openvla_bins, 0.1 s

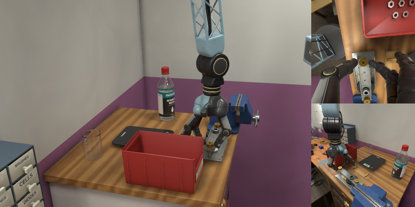R 193 132 1194, 2 95 33, -89 -13 43, 30, tips 0 -27 176, 30 97 176, 0 26 178, -30 97 175. Camera 643, -5 -93 -36

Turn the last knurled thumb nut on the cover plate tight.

126 130 124 129 128 127 50 128 128 128 128 131 126 128 128 128 128 130 127
